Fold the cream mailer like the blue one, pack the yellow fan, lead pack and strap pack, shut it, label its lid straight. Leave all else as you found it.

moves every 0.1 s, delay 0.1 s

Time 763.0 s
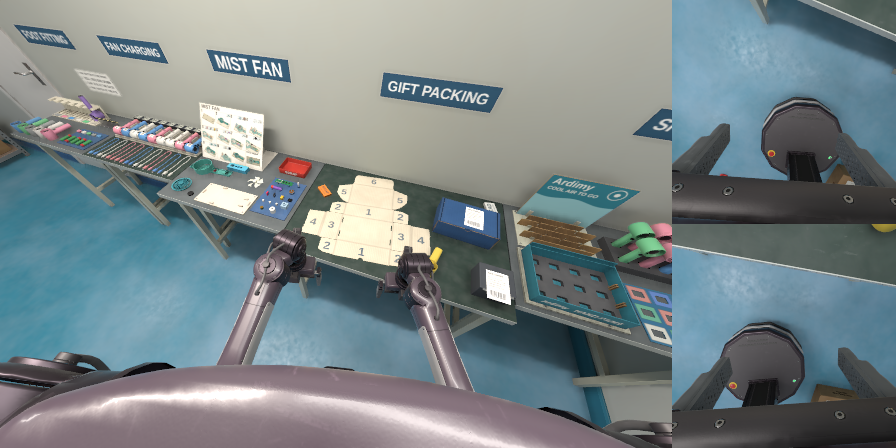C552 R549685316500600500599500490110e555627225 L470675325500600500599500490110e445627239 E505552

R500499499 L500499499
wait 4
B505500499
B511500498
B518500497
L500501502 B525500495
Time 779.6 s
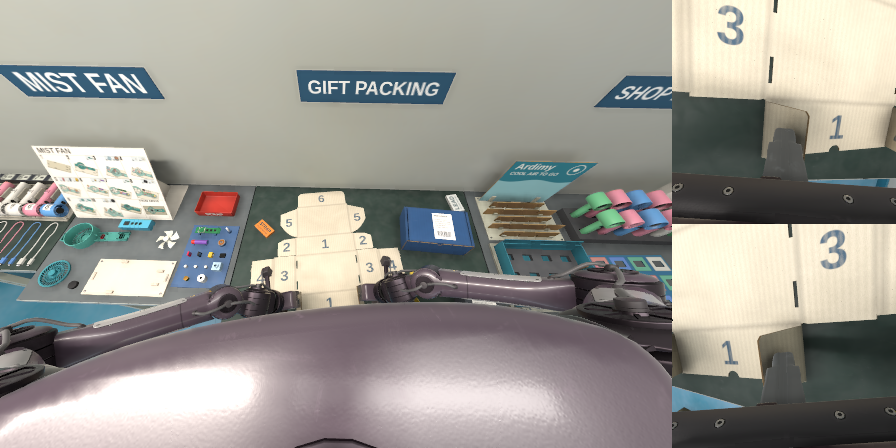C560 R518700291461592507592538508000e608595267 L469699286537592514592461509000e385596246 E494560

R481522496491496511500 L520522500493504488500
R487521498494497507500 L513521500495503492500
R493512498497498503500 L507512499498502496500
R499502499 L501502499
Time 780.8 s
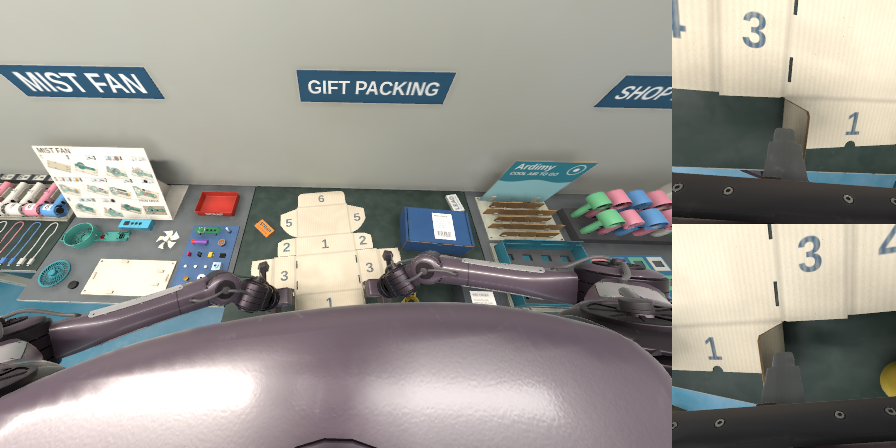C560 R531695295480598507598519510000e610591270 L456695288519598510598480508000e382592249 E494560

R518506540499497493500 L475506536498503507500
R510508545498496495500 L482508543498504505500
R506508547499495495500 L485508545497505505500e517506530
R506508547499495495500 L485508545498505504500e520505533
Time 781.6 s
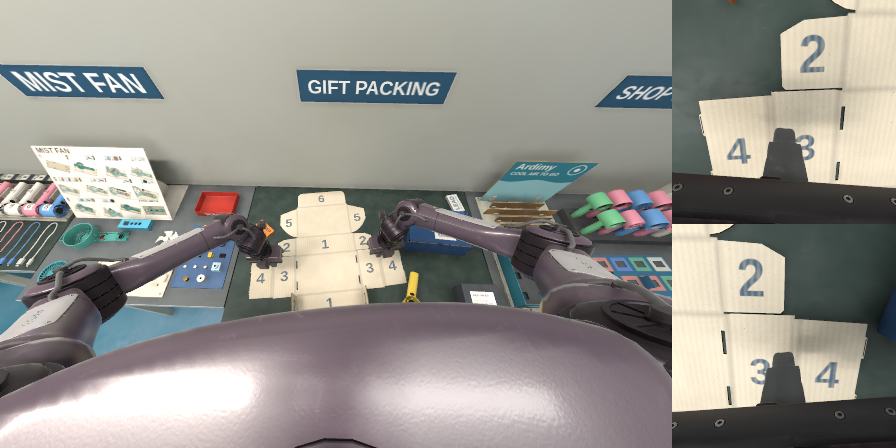C560 R539701332495600502598505521000e594595286 L441701323505600502600495497000e395595268 E494560

R505506538499497496500 L487506536499504504500
R504504527499498497500 L490504526499502503500
R503501513 L495502512
R501500502 L498499502
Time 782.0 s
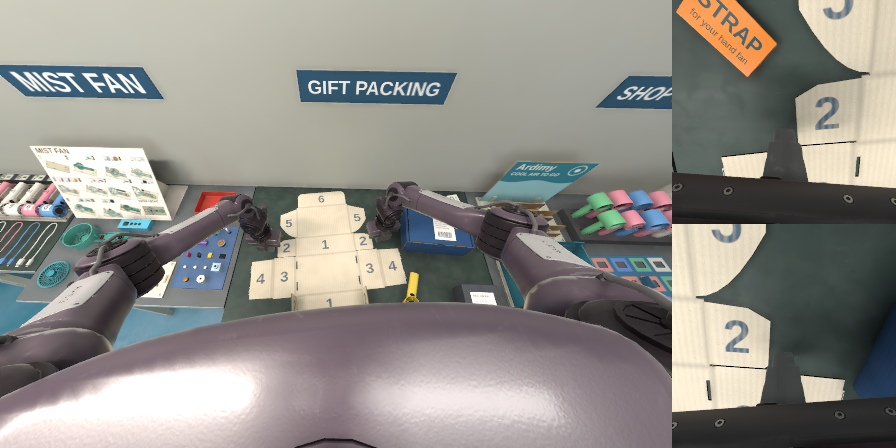C561 R541704346500600499597500526000e580595295 L437705337501600499600499492000e408595279 E494560

L500498498501500501500
hold
L500500499
R500501500 L499502500
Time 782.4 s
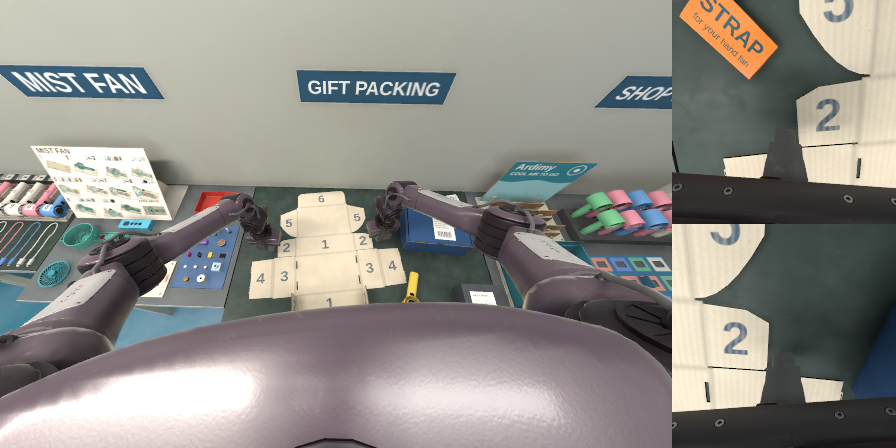C560 R541704347500600500597500526000e579595296 L436704337500600500600500492000e408595280 E494560

R499508501501499500500 L499509500
R499515500 L499515499
R498515499 L499515498
R499510499 L501510498
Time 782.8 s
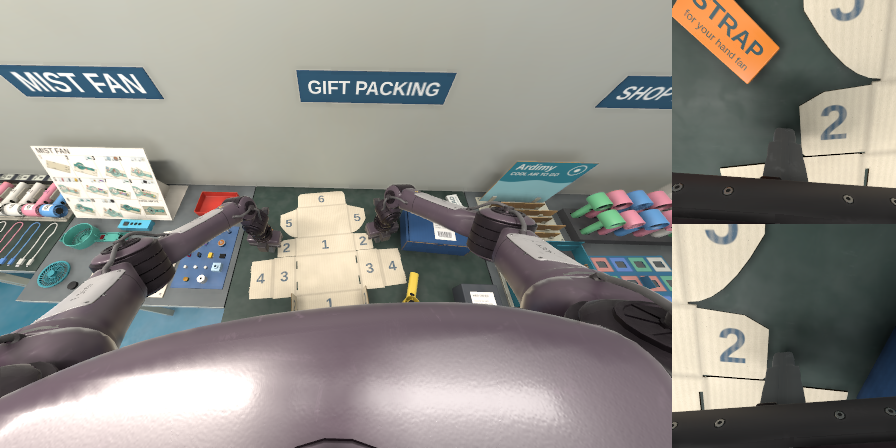C560 R541709347500600500596500527000e577596296 L436709337500600500600500492000e411596280 E494560

R497505498 L503505499
R495501498 L506502499
R492501498 L508502500
R492501498 L511502500
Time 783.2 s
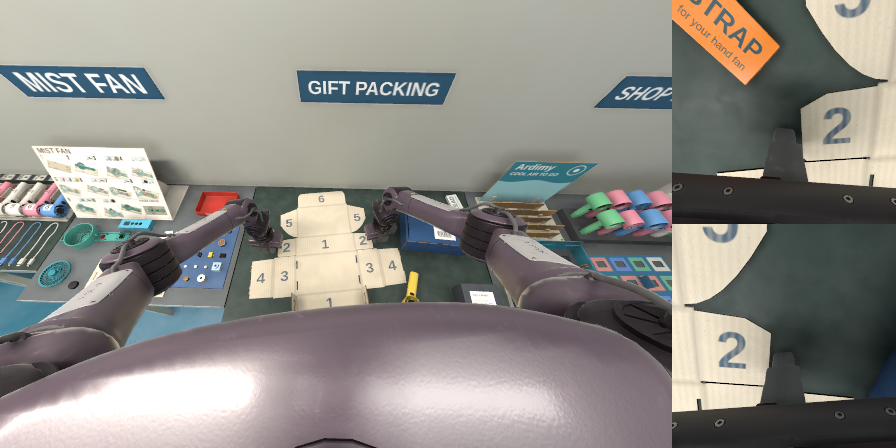C560 R540711348501600501596499527000e573597297 L436711338499600500600501492000e413597282 E494560

R493501498 L511501500
R496500498 L509501499501500498500
R496499499504500503500 L506499499505500497500
R498497499509500505500 L505498499510500496500
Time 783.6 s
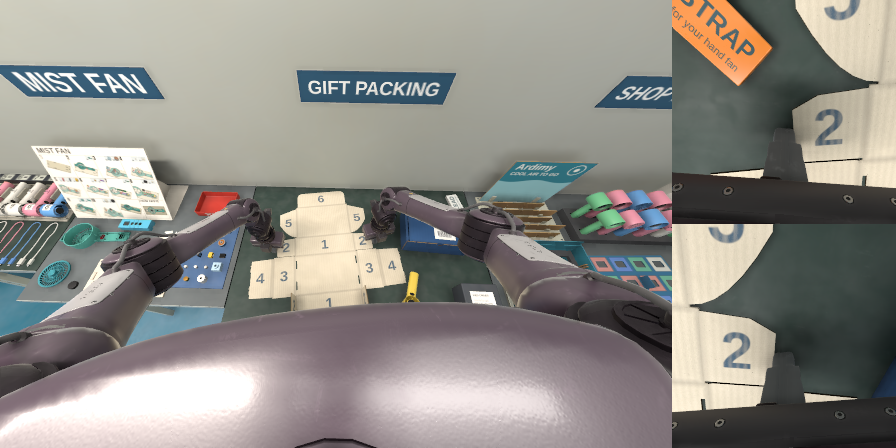C560 R538711348501600501596499527000e572597297 L437711338499600501600501492000e414598282 E494560

R497496499513500508500 L505497499514500495500
R497495498515501510500 L505495499516499494500
R496493497513506509500 L506493498514494493500
R495492497508512507500 L506492498509489494500e486499485
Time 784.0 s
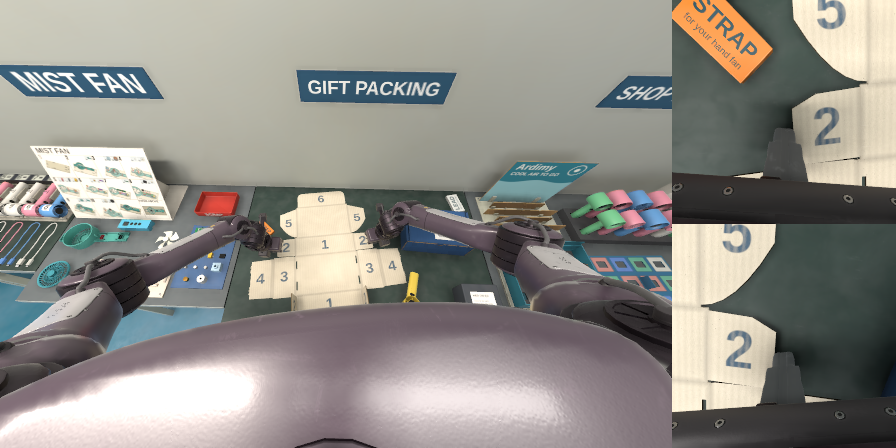C560 R538709347490598520597504525000e587598289 L438710338505598521600496494000e401598271 E494560

R495492498504515506500 L506492499505485494500e493500491
R495493498501516506500 L506493500503484495500
R495495498500510504500 L505495500501490496500
L504497499
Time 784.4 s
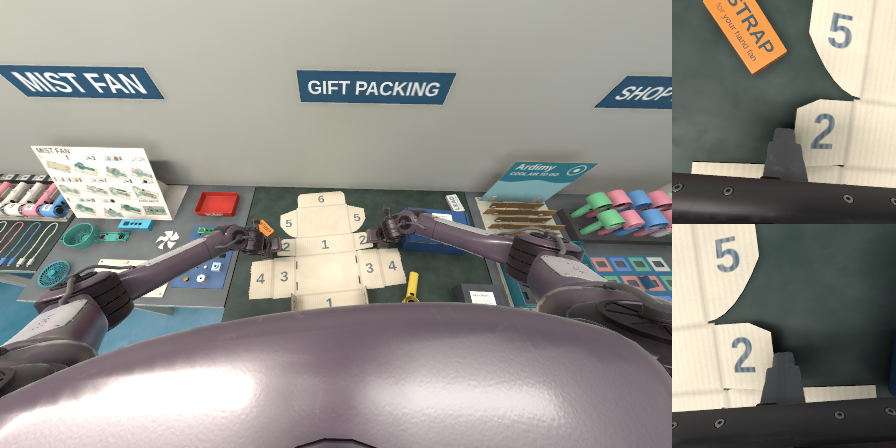C560 R538707347489596527599511504000e593598284 L439707337506596529598489515000e396598266 E494560

hold
L504498499
R496497499500500502500 L505497499
R493490498500500504500e503496503 L507490499501500497500
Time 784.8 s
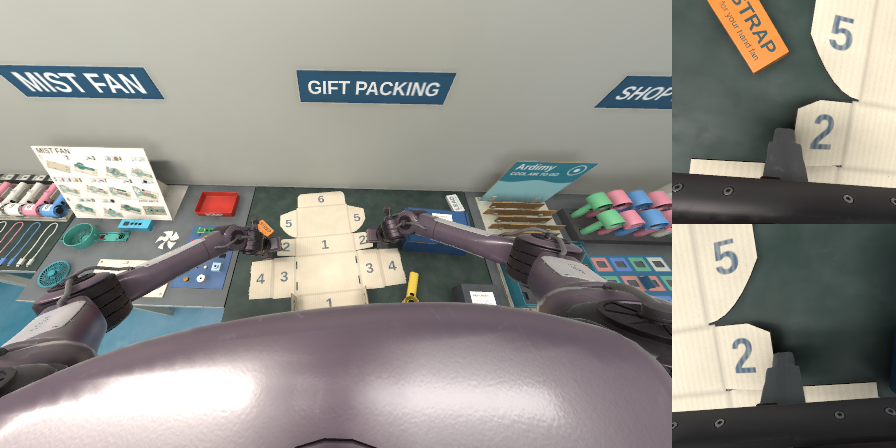C560 R538707347489596527599511503000e593599283 L439707337507596529598488516000e396598265 E494560

R490483498500500506500 L511483500501500495500
R484478497500500507500 L517478501501500493500
R477478496500499508500 L524477501501500492500
R468483495497497508500 L533483502499502491500
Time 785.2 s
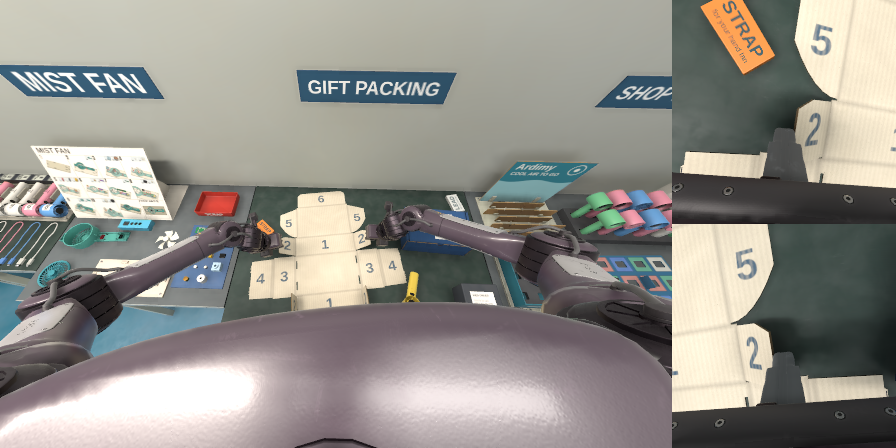C560 R532698347480594527598520503000e597596283 L445698338514594530597480516000e393596264 E494560

R462491495494496509500 L538491504496504490500
R462499498491494509500 L537499505493507489500e520504521
R467508497488491509500 L533507504491509488500
R470515496488492511500 L529515502490508486500
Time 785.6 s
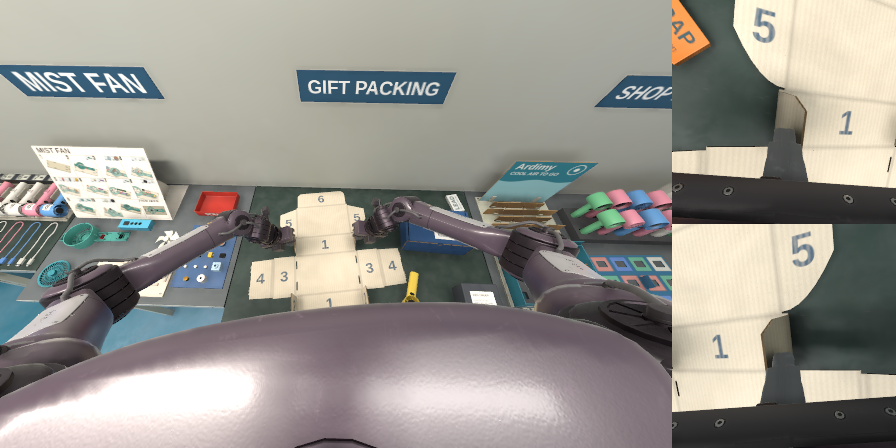C560 R518697345468593515595532508000e591598287 L459697340529593521594468511000e398597269 E494560

R474520496488494512500 L526520501491506486500
R481522496491496510500 L520522500493504488500
R487520497494498507500 L514520499495503492500
R494512497497499504500 L507511498498501496500
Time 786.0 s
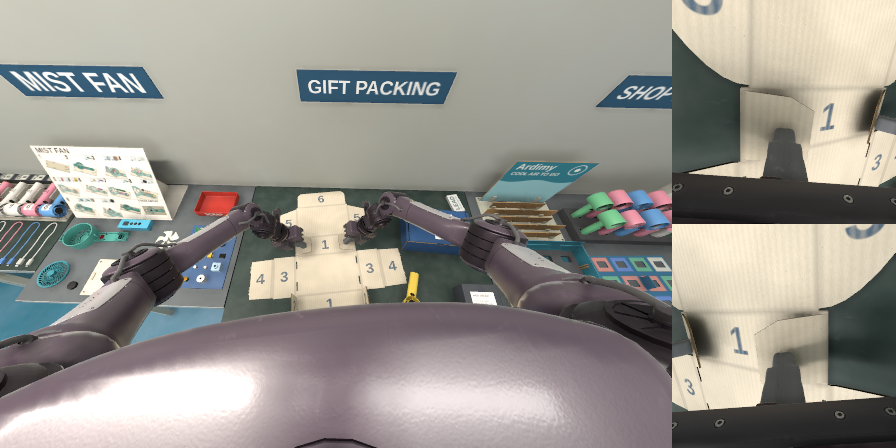C560 R508706344452588497587548509000e574601292 L469706340548587506587452508000e413601277 E494560

R499501498 L501501498
R501498498501500499500 L500502498500500500510
L500500499500500500505
L500499499500500500500
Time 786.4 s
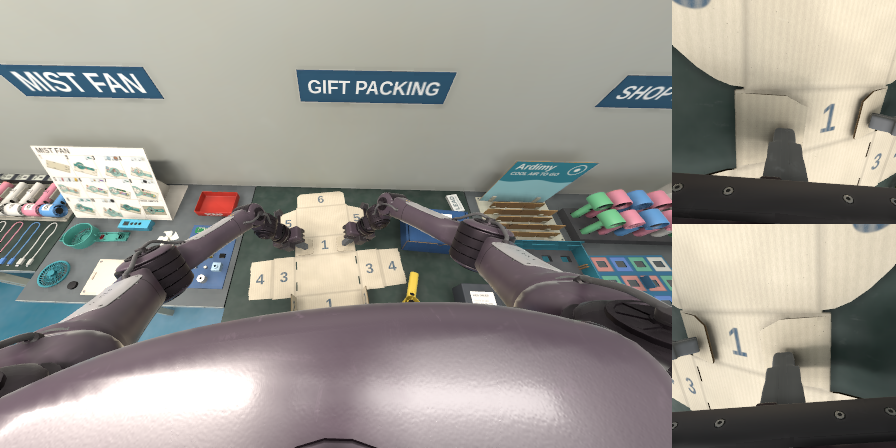C560 R507707344451587496586549509000e570602293 L470707340549587505587451508000e417601279 E494560

hold
hold
R507488499502502496500 L493488498501499504500
R514477500504503492500 L486477498503498509500
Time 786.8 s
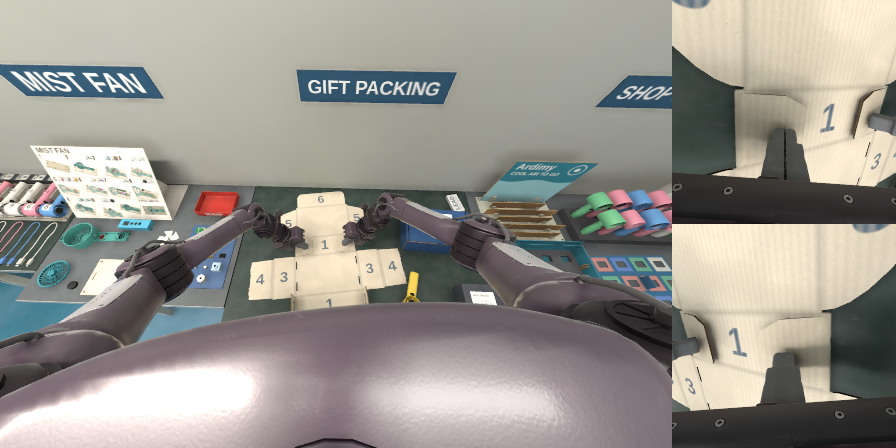C560 R508705344453588497588547509000e573601292 L469705340547588505588453508000e414601278 E494560

R522474500505502487500 L479473496504497514500
R527476500506502484500 L474475495503498517500
R533480502508502484500 L467481495504498517500
R534485501508502486500 L467485495506498516500
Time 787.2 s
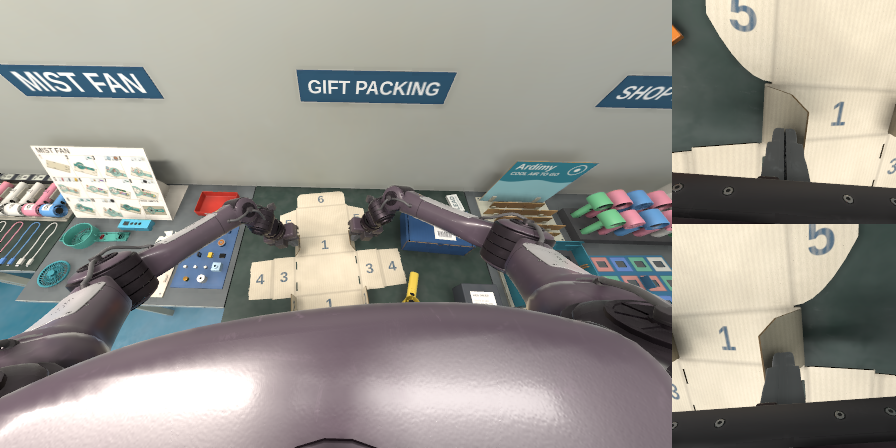C560 R520695345473596508596526509000e586597290 L457695339525596512596474509000e402596274 E494560

R520481497507501489500 L482481493505499512500
R503477493506500493500e509491502 L499476493504499508500
R497484495503500497500e502494504 L504483495
R499494498
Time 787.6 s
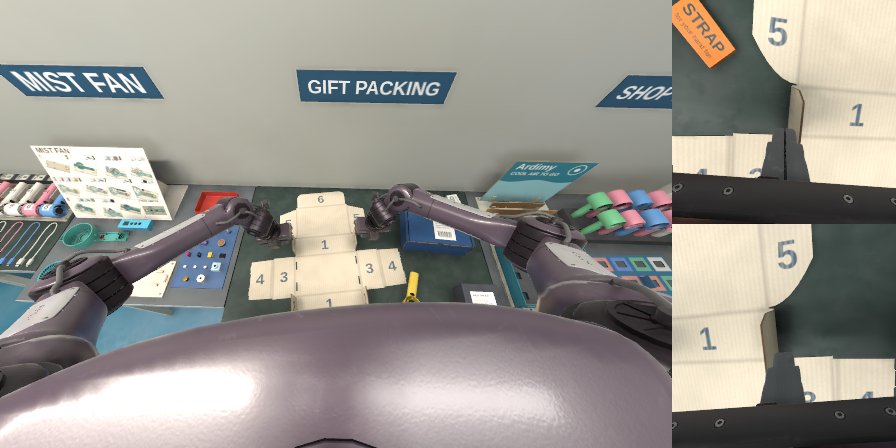C560 R524688343484597516599514510000e592594289 L453687337512597519599486510000e396594271 E494560

R499499499500500500500 L500500500500500500500
hold
R499500499500500500540 L500500498501500500540
R499500500498500499540 L502499490504500501540
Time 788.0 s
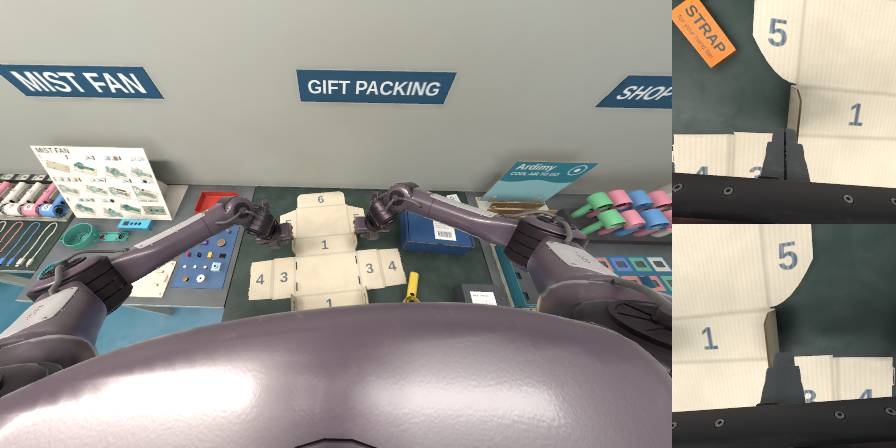C560 R524687343485598516599514509000e592594289 L453687336512597519599486510000e396594270 E494560

R498499502496500499540 L503499481509499502540e487498485
R496499505495499498540 L505499473514499502540
R495499507493499497528 L506499467516499502540
R495498507492499497500 L506499467516498502533
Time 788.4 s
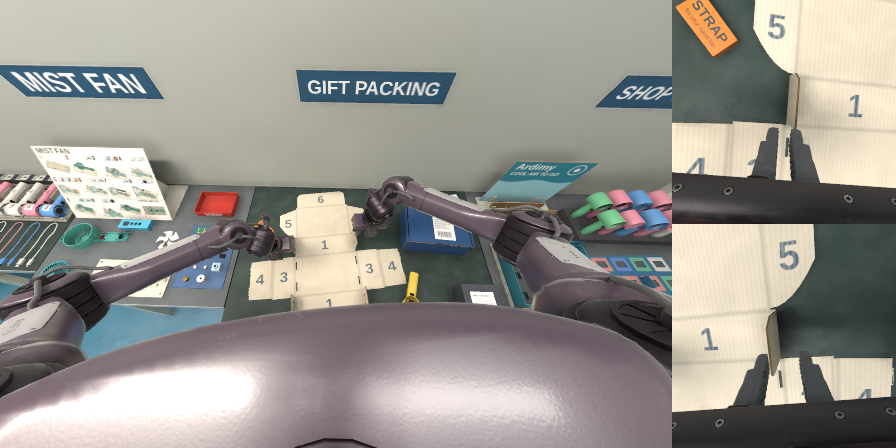C560 R523688345487599510599512509038e587594292 L455687328509594534599487509019e390593264 E494560

R495498508492499497500 L506499469516498502500
R495500508492499498500 L506499472516498502500e494499490
R496500507492499498500 L506499474515498502500e500502498
R497499507492499497500 L506498477514498502500
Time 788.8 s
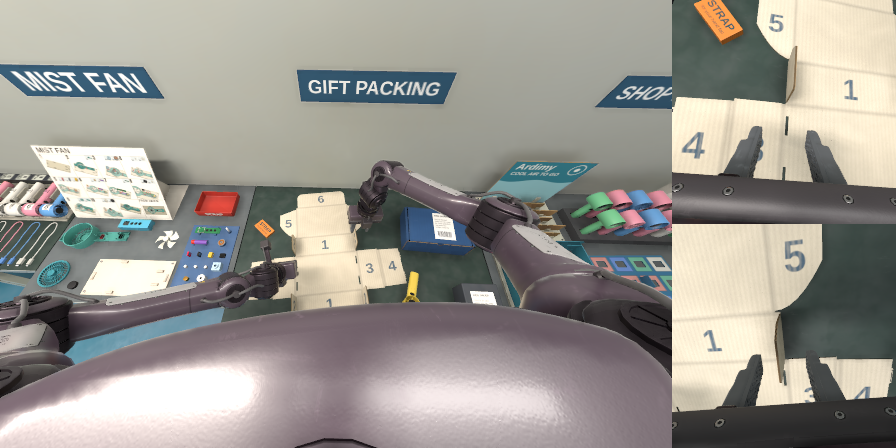C560 R520687350491599495599509509044e573592301 L458687313505582557599489508044e385592255 E494560

R497499507493499498500 L505498475514498502500
R497499505494499498500 L504499475514498502500e518522497
R497499504495499498500 L505499473516498502500e524530489
R497498503495500498500 L506498469518498503500e529535479
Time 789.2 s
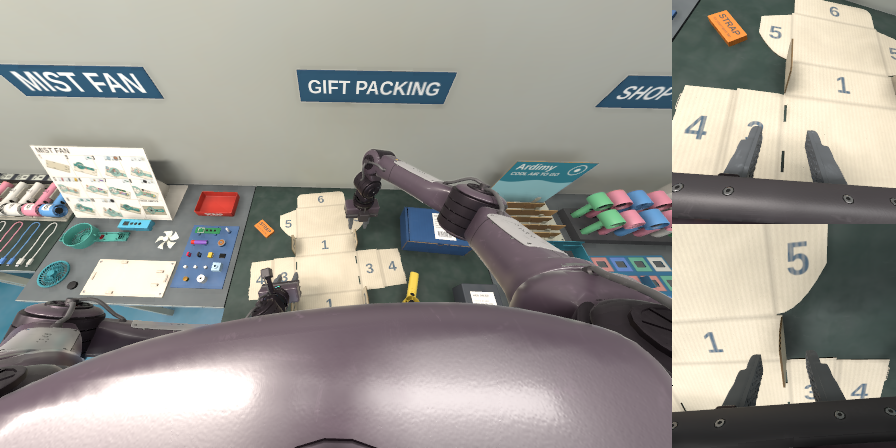C560 R519687352494599486599508510044e562590305 L459687304501571570599490509044e390598254 E494560

R499502501497500499500 L506498468518497503500e530535468
R500508497 L507498469517497502500e527530452
R501513496 L506499472516498503500e524522441
R500514497 L503505478512498503500e521514454
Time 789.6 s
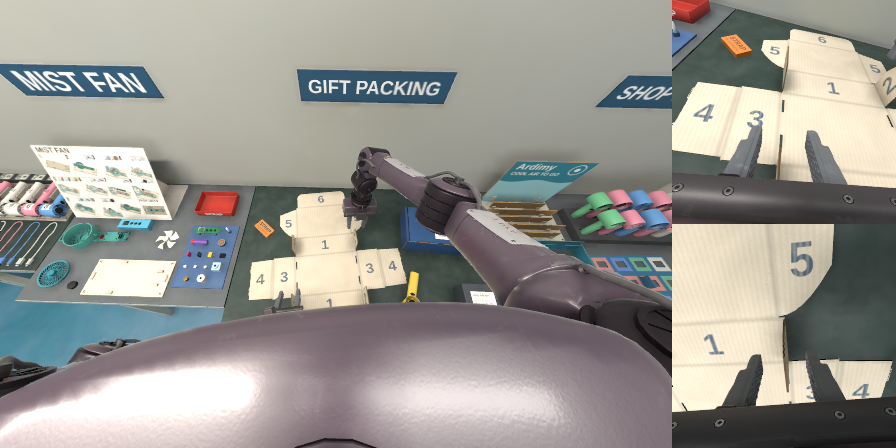C560 R518690353495598482599507510044e551587307 L462686290497552585599491509044e402612240 E494560

R499513496e464497495 L502511485508499501500e518509474
R498512496e483501496 L502514490505499500500e517507483
R501514494e501507496 L501517491504499501500e517506484
R503516494e506509496 L502521493e517506486
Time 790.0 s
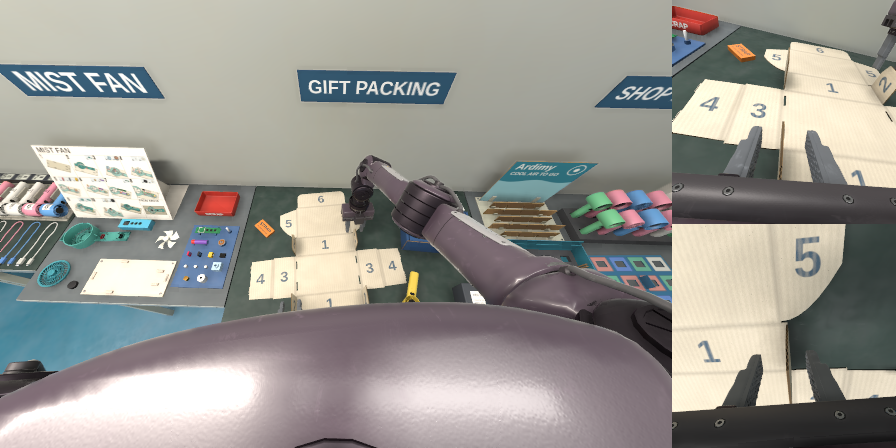C560 R517696353495598482599507510044e540587305 L463692284494542591599492510044e410617225 E494560

R503514495e505509495 L502520496e514504490
R502507495500500500500e503505497 L501510498e506501495
R501501498e501501499 L500502499
hold
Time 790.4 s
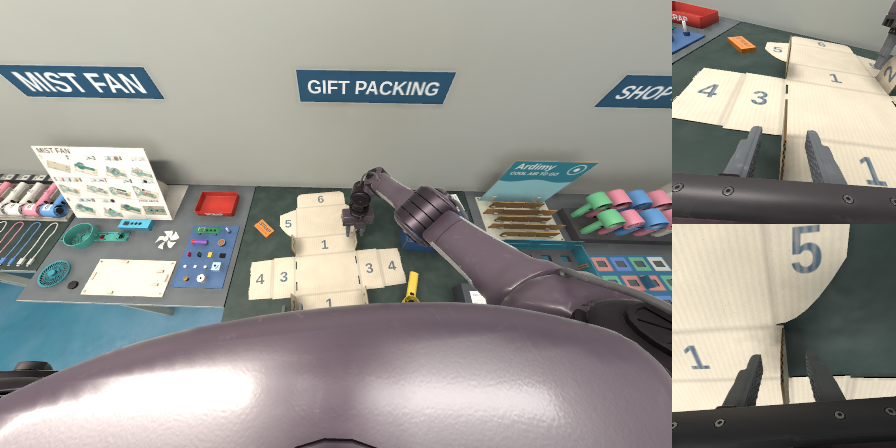C560 R517702351495598482599507510044e541591304 L462698283494540591599492510044e416619220 E494560

hold
hold
hold
R502497497
hold
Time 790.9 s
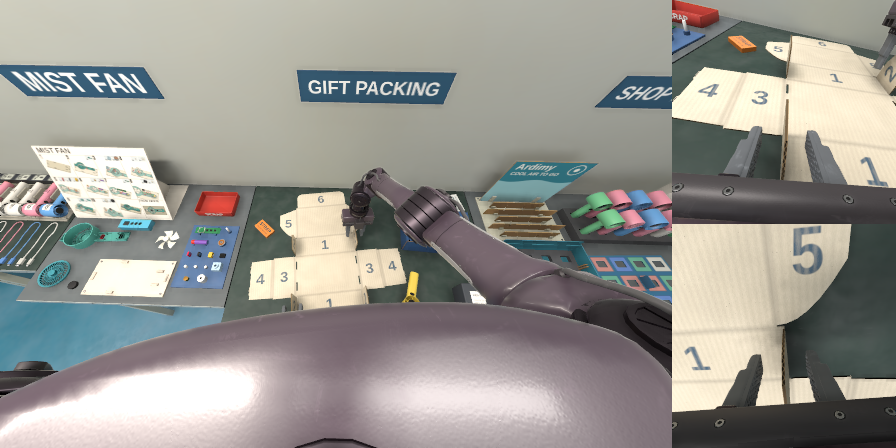C560 R517702352495598482599507510044e541591304 L463698283494540591599492510044e416619220 E494560

hold
R501498498
hold
R501498498500500500460 L501500499500500500460
R501498498500500500460 L501500499500500500460
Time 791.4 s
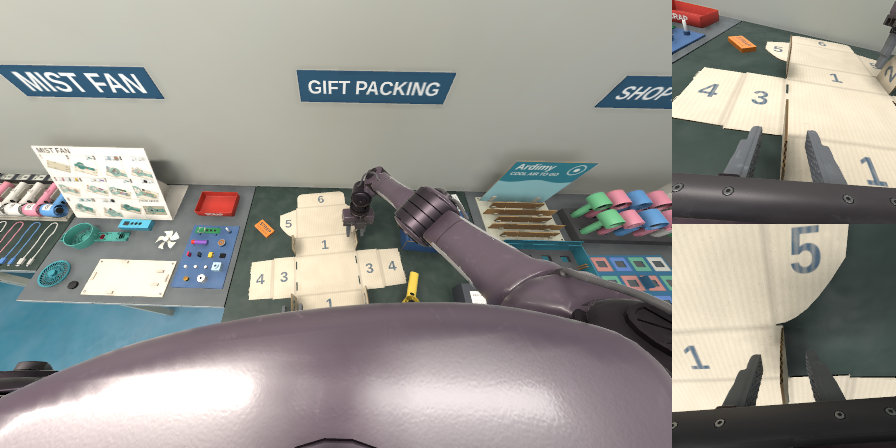C560 R518701351495598482599507510044e541591304 L463698283494540591599492510044e416619220 E494560

R500499497500500500460 L500500499500500500460
R500499497 L500499499500500500463
R501498498500500500470
R501498498
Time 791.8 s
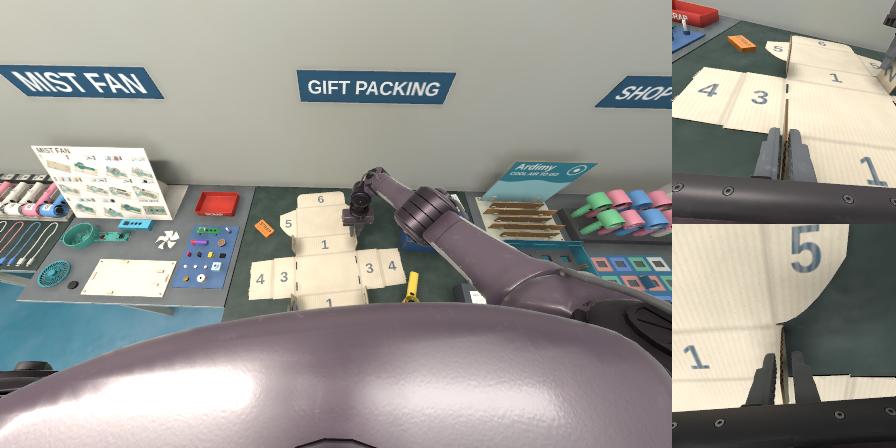C560 R518702351495598482599507510008e541591304 L463698283494541591599492510003e416619220 E494560

L500500499
hold
hold
hold
R501498499
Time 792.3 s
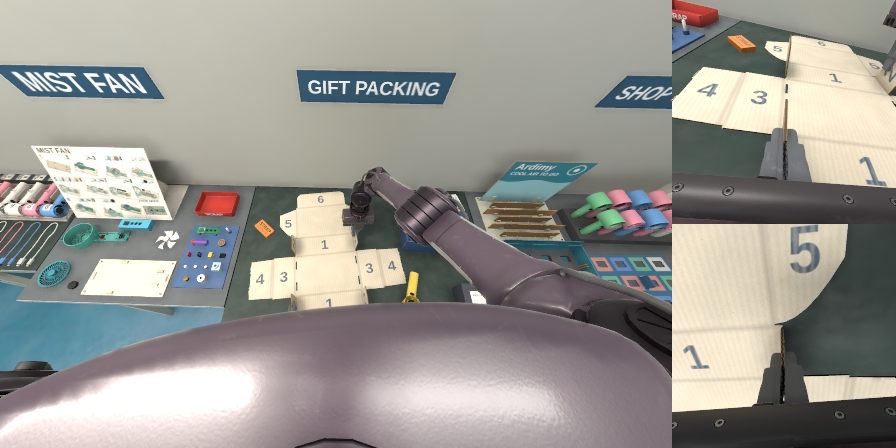C560 R518702351495598482599507510002e541591304 L463698283494541591599492510002e416619220 E494560

R502496505504501501500e515509497
R502496500506500502500e534519492
R503497494507500502500 Le498499496
R503497492509500503500
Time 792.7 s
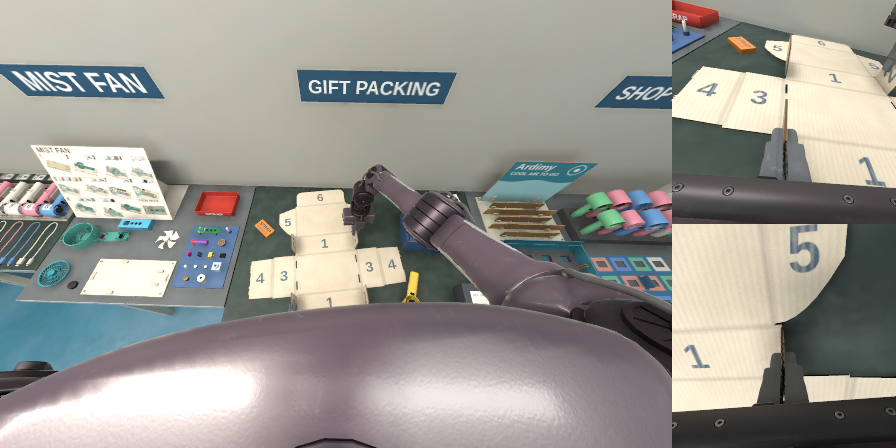C560 R518700352493599485599508510002e548594302 L463698284494540592599491510002e417619220 E494560

R503494493512499504500
R503493493514499506500 Le501499495
R503493493515498507500 L500500498
R503493493516498507500
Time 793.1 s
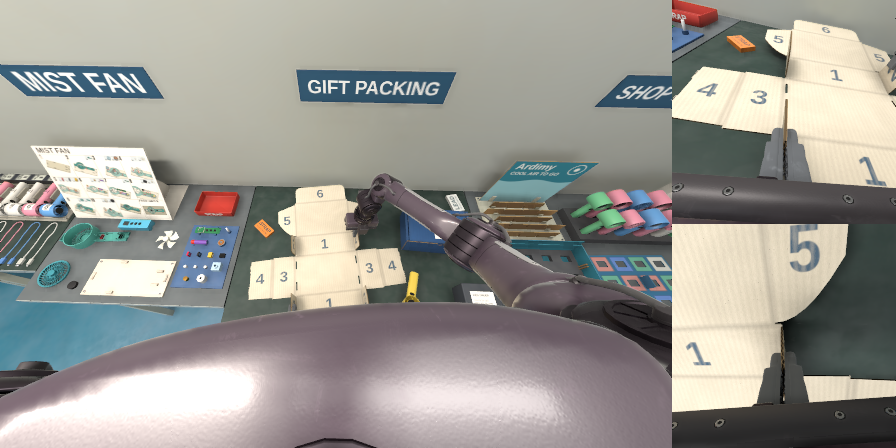C560 R519699349487599501598513512002e570603292 L463698283495541591599492510002e415618218 E494560

R503494493517497507500
R503495493517497508500
R503495492517497507500
R502495492517497507500e530494477
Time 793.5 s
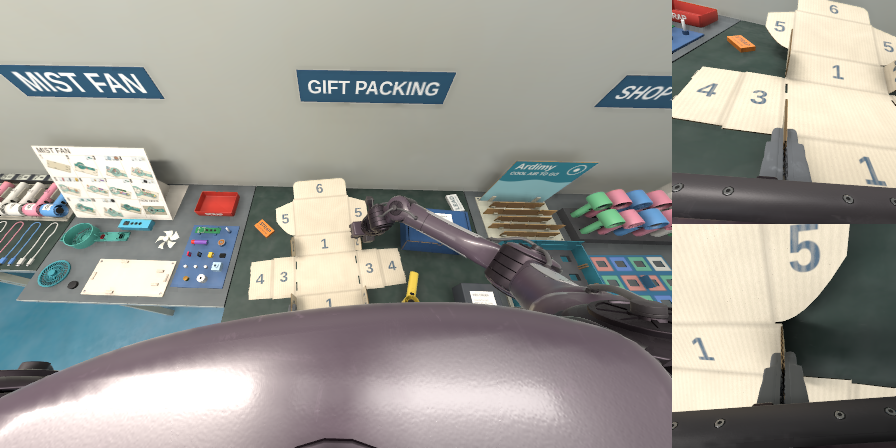C560 R520696346474593525596521520002e592604277 L463698283494541591599492510002e415618218 E494560

R502495491518497506500
R501495491518498504500
R501496490518499503500
R501497490518500502500
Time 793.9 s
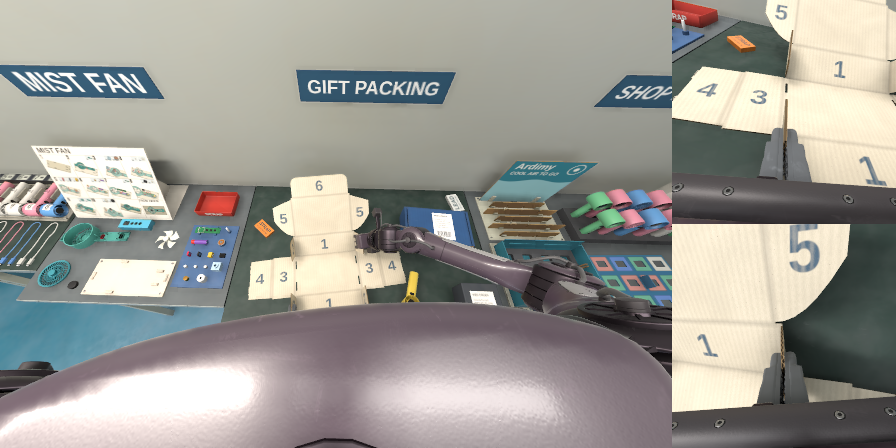C560 R520694343467583545593522528002e599602270 L462698283494541591599492510002e415618218 E494560

R501498490518500502500
R501499490518500502500
R501499490518500502500
R501499490518500502500
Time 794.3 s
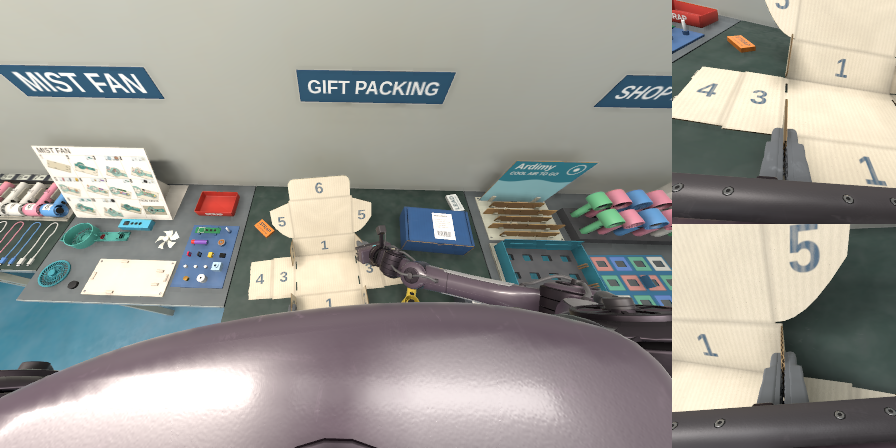C560 R521693338465567565593516533002e601604263 L463698283494541591599492510002e415618218 E494560

R501500490518500502500
R501500490517500502500
R501500492514500501500
R501499494509499501500e491506497
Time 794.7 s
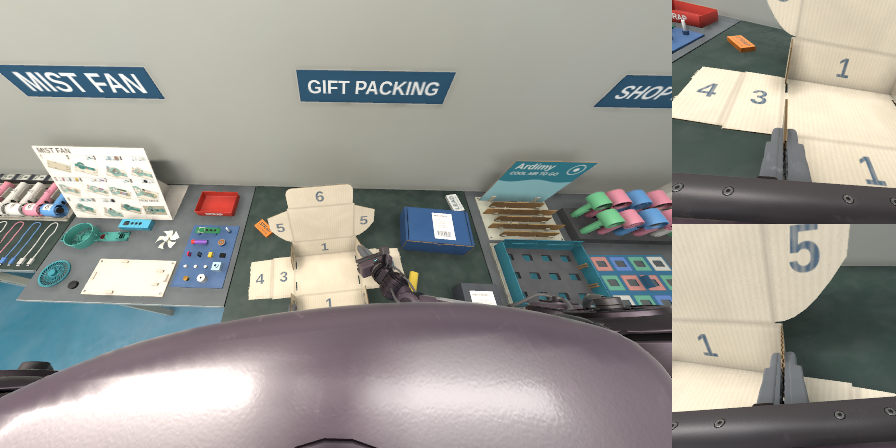C560 R521694334463547580593509537002e597610256 L463698283494541591599492510002e415618219 E494560

Re496502501
R500500500500500500500 L500500500498500500500
R499500502495500499500 L500499502495500500500e491497497
R499498506490500499500 L500497504490500501500e484494496
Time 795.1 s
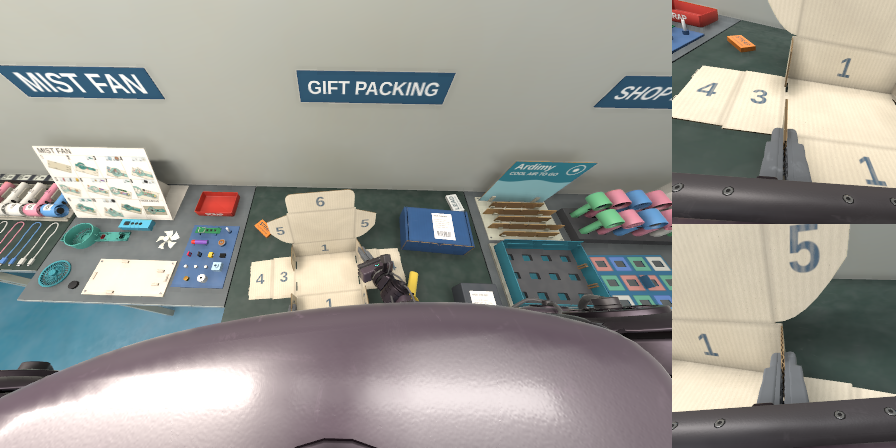C560 R521694333463542583592508538002e596610256 L463698284494542590599493510002e414618218 E494560

R499498508486500498500 L500496507485500501500e479491501
R498498510484500498500 L500496508482500501500
R498499510483500498500 L500496509482501502500
R498499510482501498500 L500497509481501502500
